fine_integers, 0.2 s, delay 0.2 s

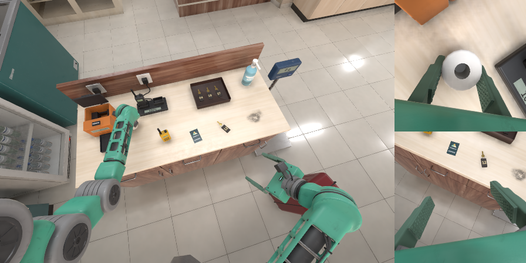R 457 -98 294, 16 62 -77, 98 0 20, 104. L 303 605 26, -3 37 -93, 100 9 0, 53. Base. Camera 245 35 879, 30 23 -93, 61 -79 0
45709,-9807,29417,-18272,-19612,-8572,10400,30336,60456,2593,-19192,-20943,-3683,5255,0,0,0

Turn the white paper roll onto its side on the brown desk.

45710,-9805,29419,-18272,-19612,-8572,10400,30383,60410,2900,-19094,-21467,-3579,4307,5,5,-1
